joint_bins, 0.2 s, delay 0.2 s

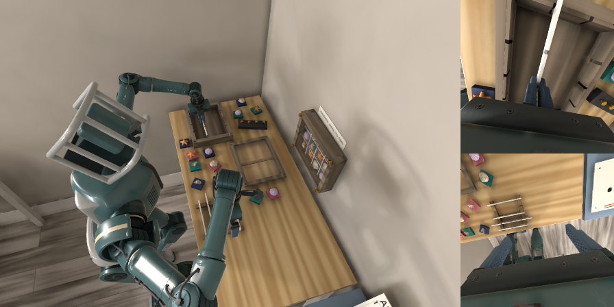R joints 131 53 -102 116 -59 98 -118, 358 -213 321, 0 0 -100, 0 -100 0, 110. L joints 78 84 -91 96 -94 72 102, 410 495 61, 10 0 -100, 100 0 10, 5. Torso joints 353. Base. Camera 242 -619 1180, 17 60 -78, 96 -28 0

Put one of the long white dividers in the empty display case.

128 128 128 128 128 128 128 255 126 127 127 127 127 125 128 0 128 128 128 128
